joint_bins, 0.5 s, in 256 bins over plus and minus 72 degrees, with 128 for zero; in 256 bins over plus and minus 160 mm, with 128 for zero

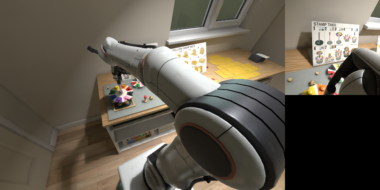R joints -7 -12 116 -45 52 65, 596 8 264, 24 20 -95, 66 -76 1, 7, tips 21 46 176, 22 86 178, 10 63 89, -14 61 80, -32 60 72. Torso joints 400. Camera 13 121 688, 62 -31 -72, -44 -90 0

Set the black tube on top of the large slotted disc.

128 130 134 125 120 137 0 128 128 128 128 128 128 128 128 128 128 128 128 128 128 128 128
